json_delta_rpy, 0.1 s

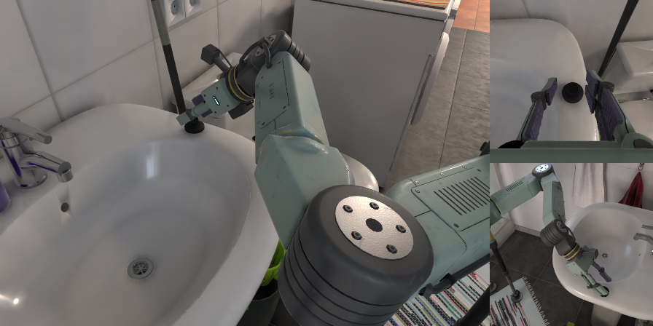R 776 -15 876, 76 -8 -64, -11 -99 0, 47. Camera 389 503 1281, 35 -68 -65, -88 -47 1

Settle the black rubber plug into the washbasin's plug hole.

{"arm": {"position": {"x": -0.8, "y": -0.8, "z": -1.4}, "grip": 0.32}}
